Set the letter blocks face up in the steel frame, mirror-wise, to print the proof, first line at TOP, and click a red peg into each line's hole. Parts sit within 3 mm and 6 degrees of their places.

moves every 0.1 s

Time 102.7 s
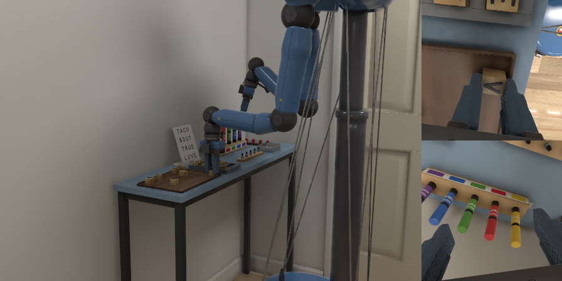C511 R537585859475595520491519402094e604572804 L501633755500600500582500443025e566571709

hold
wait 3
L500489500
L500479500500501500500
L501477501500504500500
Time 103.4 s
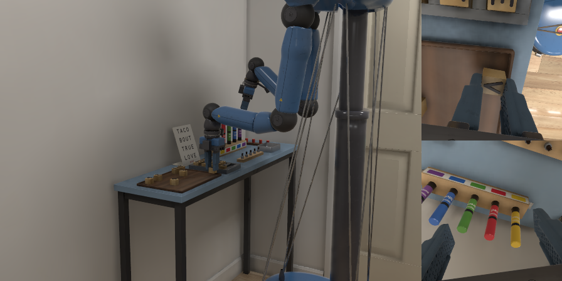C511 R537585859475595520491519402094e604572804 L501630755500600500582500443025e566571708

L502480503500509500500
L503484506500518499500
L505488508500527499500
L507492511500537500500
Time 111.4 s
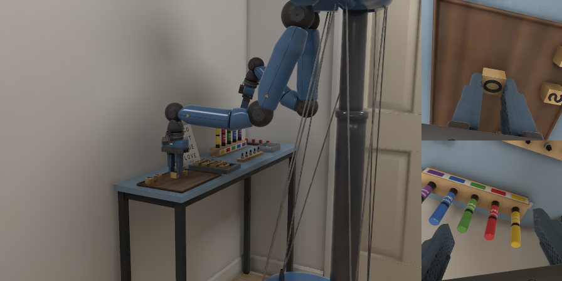C511 R537585859475595520491519402094e604572804 L467625725500600500412500548025e545566708

L515484516
L522487525
L529492534
L534495539
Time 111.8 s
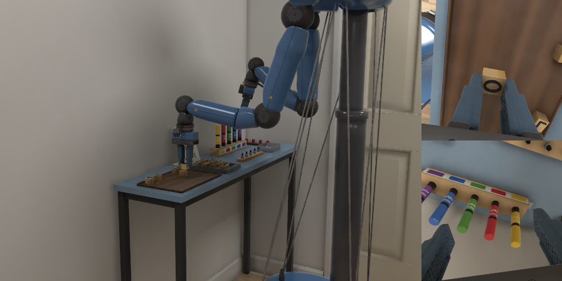C511 R537585859475595520491519402094e604572804 L476621735500600499412500548025e551568710

L537498542
L537499542501501500500
L537500542
L537501542
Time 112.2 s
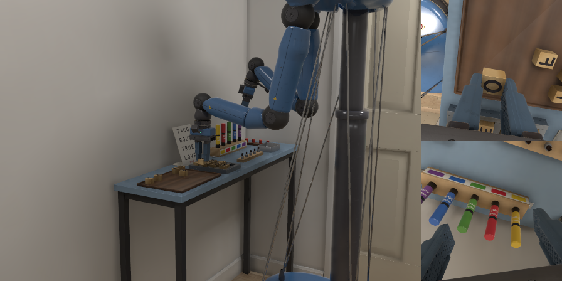C511 R537585859475595520491519402094e604572804 L492620754499600500413500549025e560570712

L536500542
L536500542500501499500
L537501542
L536502541
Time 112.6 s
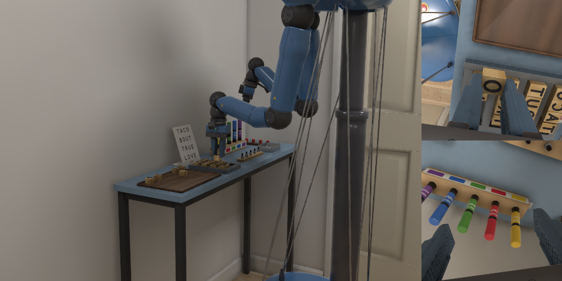C511 R537585859475595520491519402094e604572804 L510620774500600499413500549025e563570715

L530504536
L523506529
L515509518
L508510509
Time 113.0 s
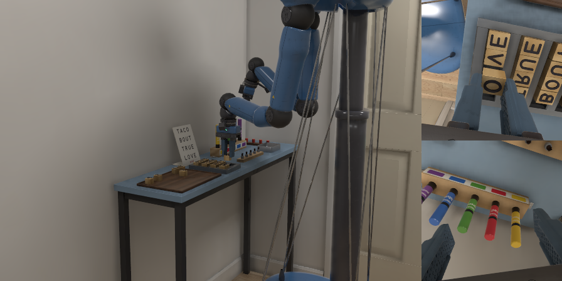C511 R537585859475595520491519402094e604572804 L518624785500600499413500549025e563569720

L503506504
hold
hold
L500506500501501500500
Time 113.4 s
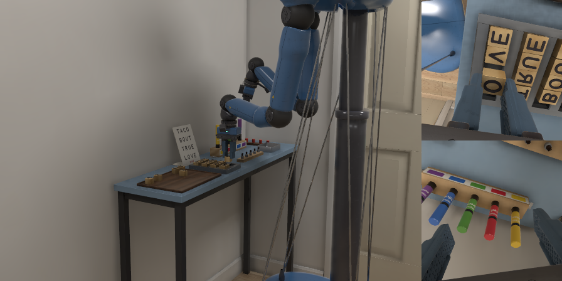C511 R537585859475595520491519402094e604572804 L519625786500600500413500549025e563569720

L501512500
L500513500
L500512500
L499511499
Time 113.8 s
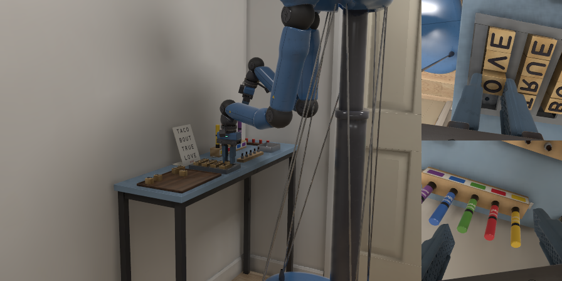C511 R537585859475595520491519402094e604572804 L519631786500600500413500550025e564569720

L499509498500500500510
L499504499500500500508
L500501500
hold
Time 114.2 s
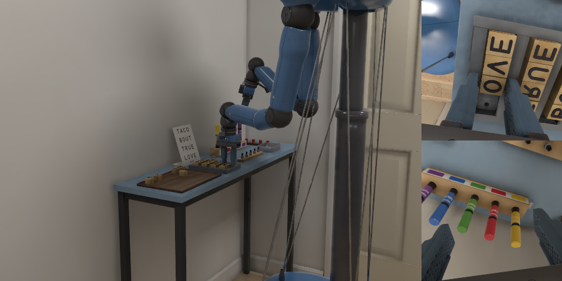C511 R537585859475595520491519402094e604572804 L519632786500600500413500550033e564569720

hold
hold
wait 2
L500492500
L499485499500500500495
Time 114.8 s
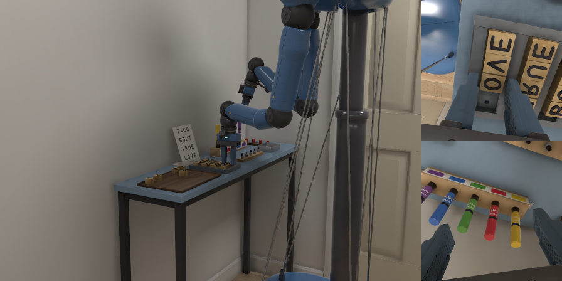C511 R537585859475595520491519402094e604572804 L518630786500600500413500550033e564569720

L495484498
L490487496499501500500
L479489493499503500500
L467492489500505500500
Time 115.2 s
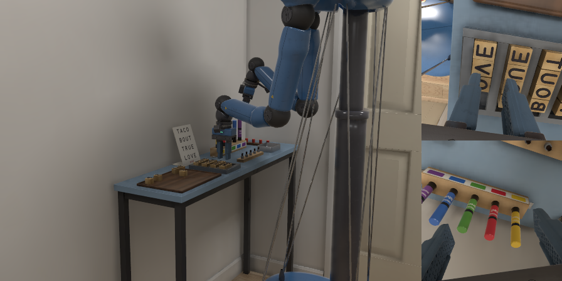C511 R537585859475595520491519402094e604572804 L512625783500600500415500553028e562569720

L456495486500506500500
L449497483500506500500
L446498482500506500500
L446499482500507501500
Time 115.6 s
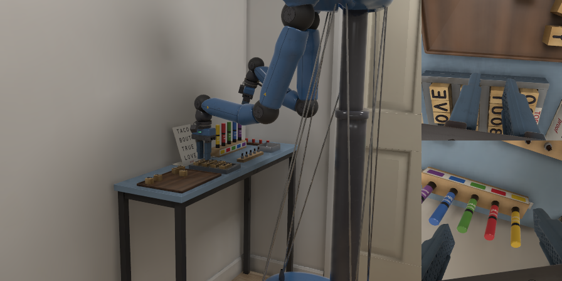C511 R537585859475595520491519402094e604572804 L492624776501600500420501559028e552566723

L446500482500507501500
L447502482500507501500
L454504484500506501500
L465506488500505501500
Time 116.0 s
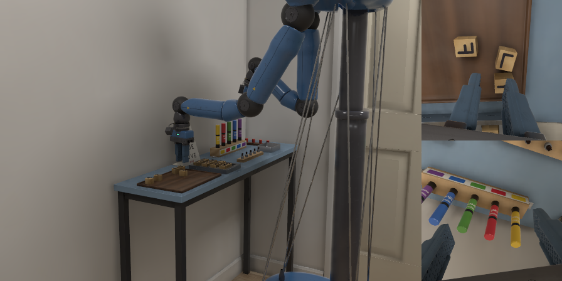C511 R537585859475595520491519402094e604572804 L468625768500600500427500568028e537560726

L478508493
L488508496500501500500
L495505498
hold
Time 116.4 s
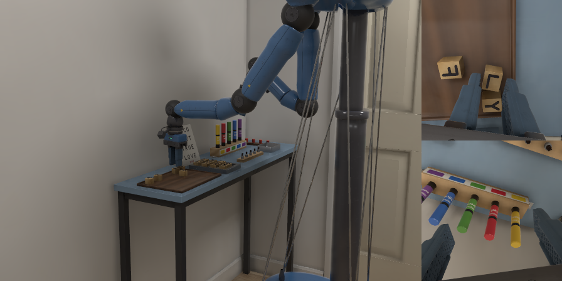C511 R537585859475595520491519402094e604572804 L463628766501600500428500570028e532556727

hold
hold
hold
L500504501
L500508501500501500500
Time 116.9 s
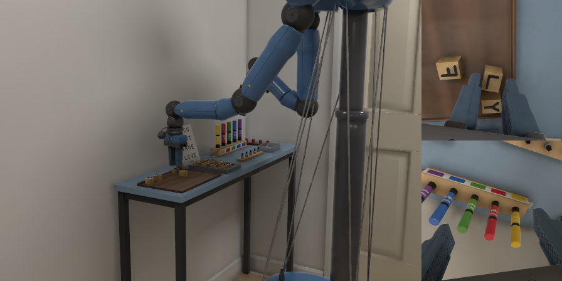C511 R537585859475595520491519402094e604572804 L463629766500600500428500570028e532556727

L500511500
L500511500
L500507500
hold
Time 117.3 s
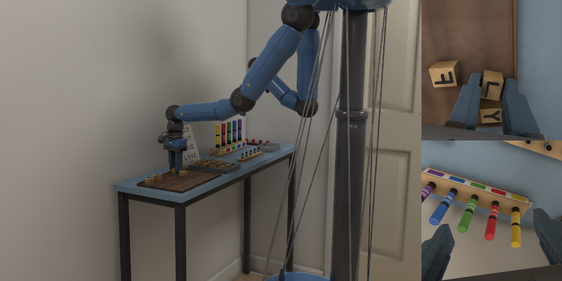C511 R537585859475595520491519402094e604572804 L463633766500600500429500570028e531556728

hold
L501500500500500500472
hold
hold
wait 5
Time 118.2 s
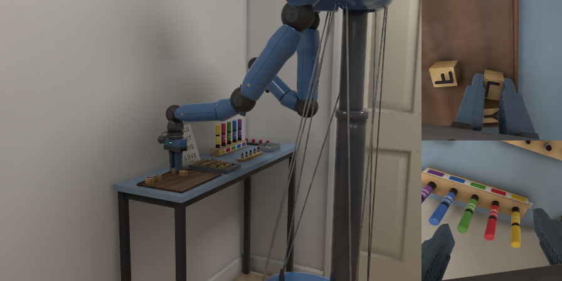C511 R537585859475595520491519402094e604572804 L463633766500600500429500570021e531556728

L500489500
L500479500500499500500
L505477502500495500500
L512480505500490500500
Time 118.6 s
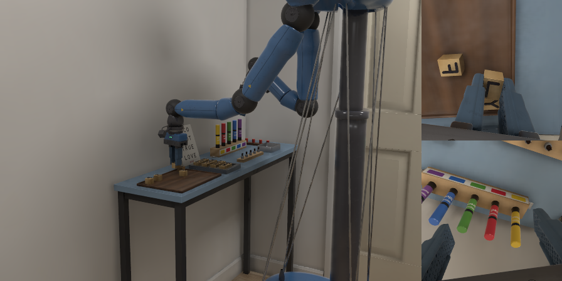C511 R537585859475595520491519402094e604572804 L464626767500600500426500568021e533557727

L524484509499480500500
L535488514499470500500
L545492519500461500500
L550495522500456500500
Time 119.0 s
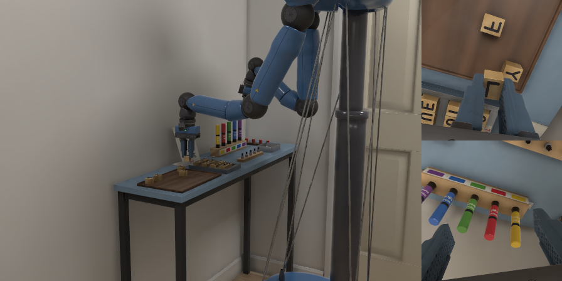C511 R537585859475595520491519402094e604572804 L478621773499600500405499531021e543562726

L553498522500453499500
L553500522501453499500
L552501522501453499500
L552501522500454499500
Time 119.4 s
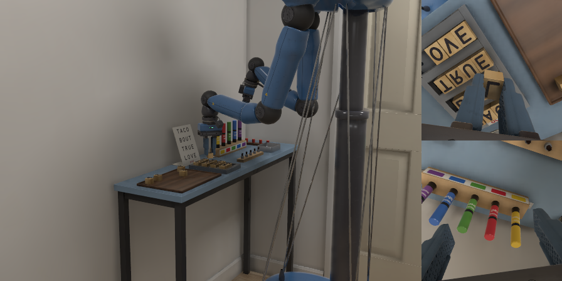C511 R537585859475595520491519402094e604572804 L501620783500600500408500462021e555567724

L549503521500457500500
L543505518500462500500
L533507515501470499500
L521510509501480499500
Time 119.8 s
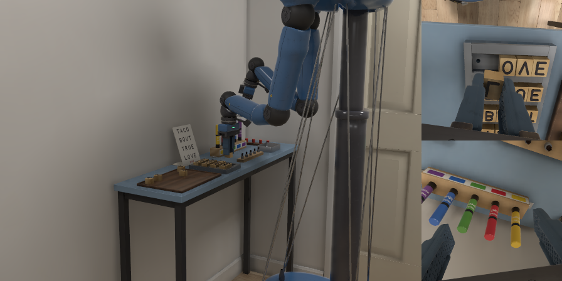C511 R537585859475595520491519402094e604572804 L520622791500600500442499418021e562568724

L510509504500490499500
L503505502500496500500
hold
hold
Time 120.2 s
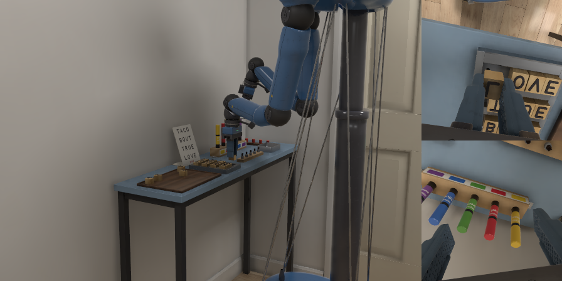C511 R537585859475595520491519402094e604572804 L522625792500600500450500413021e563568724

L500505500
L500511500
L500513500
L500513501
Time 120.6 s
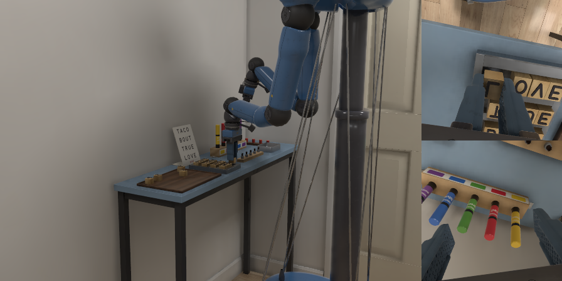C511 R537585859475595520491519402094e604572804 L522628792500600500450500413021e563568724

L500511501
L500508500500500500510
L500504500500500500507
hold
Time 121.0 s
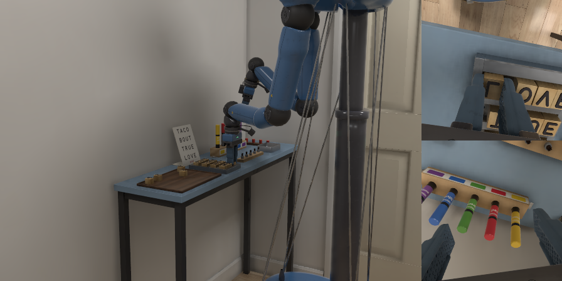C511 R537585859475595520491519402094e604572804 L522632793500600500450500413021e563568724

hold
hold
hold
hold
hold
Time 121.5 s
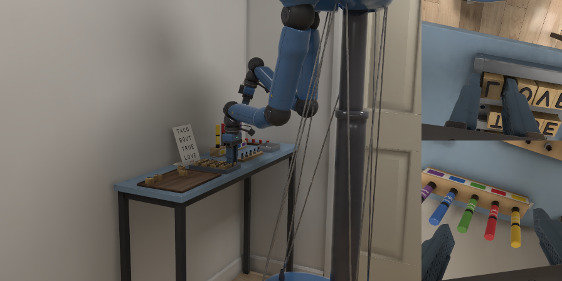C511 R537585859475595520491519402094e604572804 L522632793500600500450500413028e563568724

L500493500
L500486500500502500505
L500486500501514500500
L501491500500528500500
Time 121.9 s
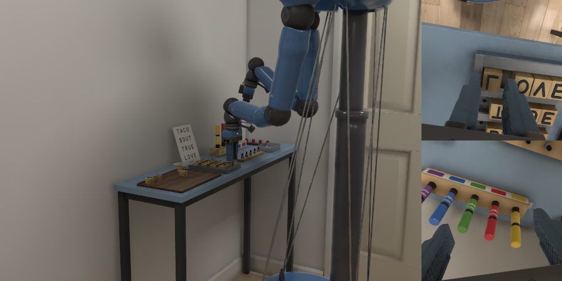C511 R537585859475595520491519402094e604572804 L522628793500600500443500418028e563568724

L501495501500541500500
L501498502500549500500
L501499501500553500500
L501500501500553500500
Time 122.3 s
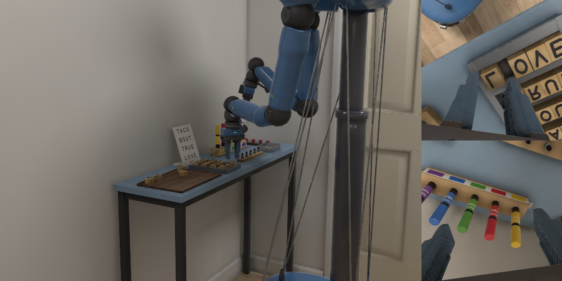C511 R537585859475595520491519402094e604572804 L523627793500600500403500474033e563568724

L501500501500551500500
L501501501500547500500
L500503501500536500500
L500506500500523500500
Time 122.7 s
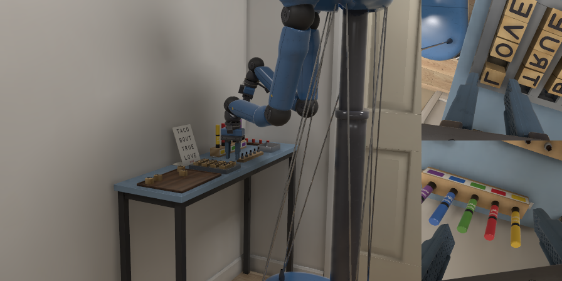C511 R537585859475595520491519402094e604572804 L523628794500600500409500541033e563568724

L500511500500511500500
L500514500500504500467
L500509500
L500503500
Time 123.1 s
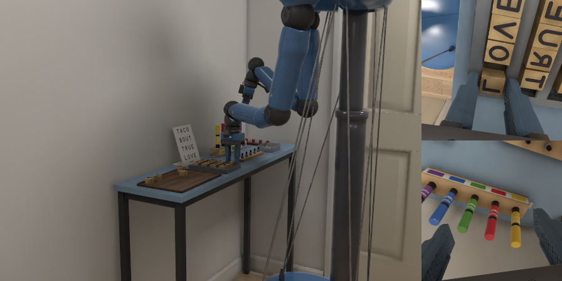C511 R537585859475595520491519402094e604572804 L523632794500600500414500550033e563568725

hold
hold
hold
hold
hold
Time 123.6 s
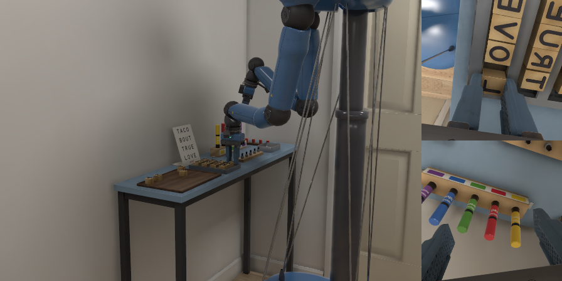C511 R537585859475595520491519402094e604572804 L523632794500600500413500550025e563568724

L498500496
L496500492
L495500492
L496500494500500500510
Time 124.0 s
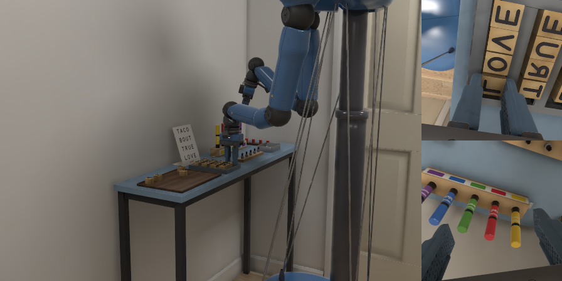C511 R537585859475595520491519402094e604572804 L522632791500600500413500550025e563568723

L498500497500500501508
hold
hold
hold
hold
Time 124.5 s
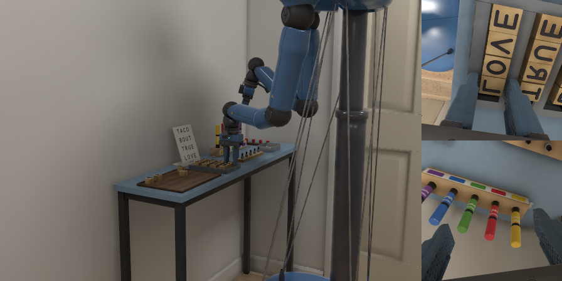C511 R537585859475595520491519402094e604572804 L521632791500600500413500550033e563569722

R502511504500499499460 L500492499
R505522511500497497460 L500483498500499500540
R511522520501495495460 L499476495500498500540
R516517530501493493500 L498472489500497500540
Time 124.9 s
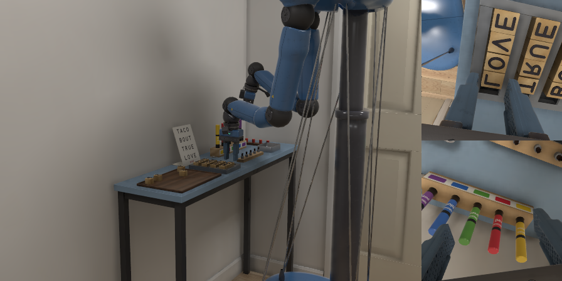C511 R538591862478595520494519402094e604572804 L521628790499600500413499549033e564569721

R520516541500490491460 L495472477500494500540
R523517548500488490460 L492475464501490500540
R525518550499487490460 L490479452501487500540
R525519550497487491500 L489482443501485501533
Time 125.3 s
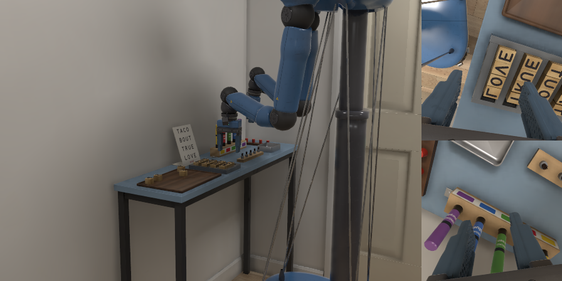C511 R547598881487598517513518402042e597571813 L519616778499600502408499539069e568571712

R525521550496487492500 L488485439501483501500
R525522550496486493500 L488487440500483501500
R525524550495486494500 L489491449500486501500
R524525550495487495500 L492494460500489501500
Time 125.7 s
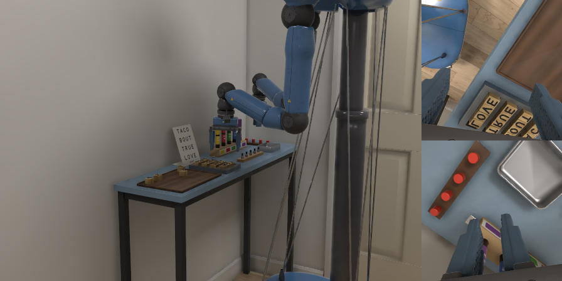C511 R559610905496600507537508407024e591568829 L513609750497600503401497513094e576572701

R520527543496489497500 L494497474499493501500
R516528533496491498500 L497499486499496501500
R510530521497494498500 L498500494
R505529512499496499500
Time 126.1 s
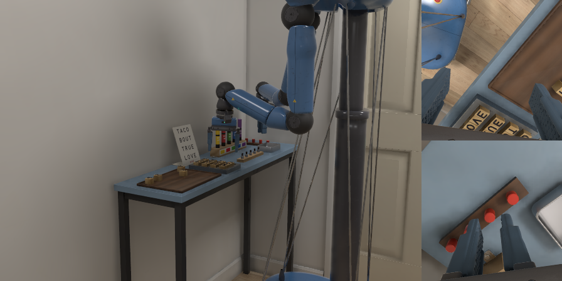C511 R566622920500600499549500413024e589563844 L512608742496600503400496506094e579572700

R502518504
hold
hold
hold
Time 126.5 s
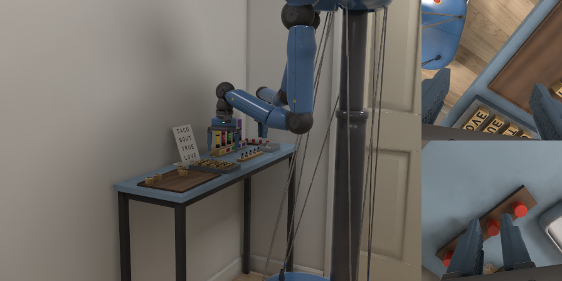C511 R567627922500600500551500414024e589563845 L512608742496600503400496506094e579572700

R497501499
R495503498
R496505498
R498506499
